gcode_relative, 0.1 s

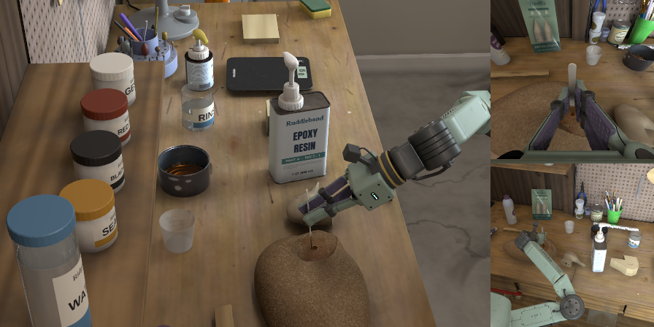R 760 -78 1048, 81 -3 -59, -3 -100 0, 8. Base. Camera 951 1032 1980, -5 -80 -59, -100 7 0

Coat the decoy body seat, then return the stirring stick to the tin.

G91 G1 X0.6 Y-3.8 Z0.0 A0.0 B0.0 C0.0 S0.0
